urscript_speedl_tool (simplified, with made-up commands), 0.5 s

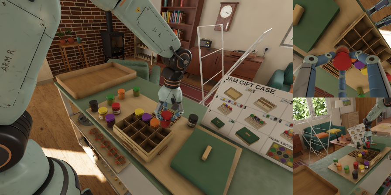R 101 374 433, 0 100 0, -88 0 47, 41, tips 0 -27 146, 25 14 146, -25 15 146. Base. Camera 533, 2 55 84, 100 -4 0

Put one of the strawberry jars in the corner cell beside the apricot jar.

speedl(in_tool([0.000, 0.000, 0.102, 0.00, 0.00, 0.00]), a=5)
rq_move(208)
set_thumb([0.000, 0.000, 0.000])
set_index([0.000, 0.000, 0.000])
set_middle([0.000, 0.000, 0.000])
set_base([0.000, 0.000, 0.000])
